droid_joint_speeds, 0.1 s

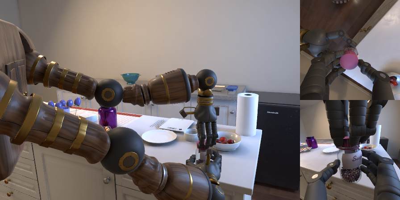R joints 51 -9 4 106 -62 -41, 718 89 104, 41 91 2, 91 -41 1, 47, tips 0 -32 145, 23 33 147, 0 32 147, -23 32 146. L joints 61 -13 38 -5 -101 -89, 722 93 169, -2 -1 -100, 17 99 -1, 40, tips 0 27 145, 23 -23 146, 0 -31 147, -23 -17 145. Torso joints 903. Camera 286 -648 540, 29 93 -24, 95 -30 -3

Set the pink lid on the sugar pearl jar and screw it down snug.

[0.13, 0.00, -0.26, 0.09, -0.04, -0.15, 0.74, 0.000, 0.000, 0.000, 0.000, 0.000, 0.000, 0.000, 0.000, 0.000, 0.000, 0.000, 0.000, -0.03, -0.01, 0.06, -0.02, -0.03, -1.03, 0.80, 0.000, 0.000, 0.000, 0.000, 0.000, 0.000, 0.000, 0.000, 0.000, 0.000, 0.000, 0.000, -0.001]
